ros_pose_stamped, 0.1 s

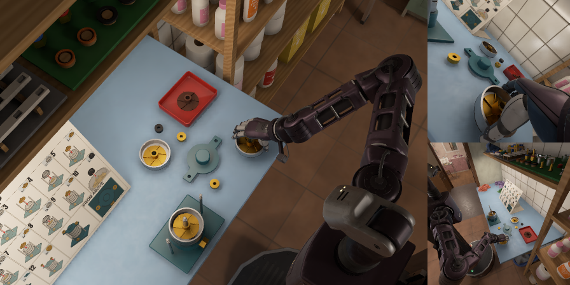R 395 -248 39, 7 2 -100, 97 21 7, 81, tips 13 -5 105, 18 94 102, 3 92 104, -11 88 102, -24 87 86. Base. Camera 160 277 1305, 23 -33 -91, -81 -59 1
pose: {position: {x: 0.3947, y: -0.2484, z: 0.0395}, orientation: {x: 0.626, y: 0.779, z: 0.028, w: 0.021}}
gripper: {position: 0.0806}
thumb: {thumb_x: 0.0132, thumb_y: -0.0048, thumb_z: 0.1047}
index: {index_x: 0.0182, index_y: 0.0940, index_z: 0.1016}
middle: {middle_x: 0.0030, middle_y: 0.0918, middle_z: 0.1044}
ring: {ring_x: -0.0112, ring_y: 0.0883, ring_z: 0.1024}
little: {little_x: -0.0237, little_y: 0.0875, little_z: 0.0860}
base: {forward: 0.0000, left: 0.0000, turn_left: 0.000}

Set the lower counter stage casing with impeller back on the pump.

pose: {position: {x: 0.4123, y: -0.2136, z: 0.0778}, orientation: {x: 0.625, y: 0.780, z: 0.028, w: 0.021}}
gripper: {position: 0.0700}
thumb: {thumb_x: 0.0118, thumb_y: 0.0322, thumb_z: 0.1047}
index: {index_x: 0.0168, index_y: 0.0709, index_z: 0.1071}
middle: {middle_x: 0.0041, middle_y: 0.0744, middle_z: 0.1058}
ring: {ring_x: -0.0102, ring_y: 0.0823, ring_z: 0.1035}
little: {little_x: -0.0236, little_y: 0.0866, little_z: 0.0865}
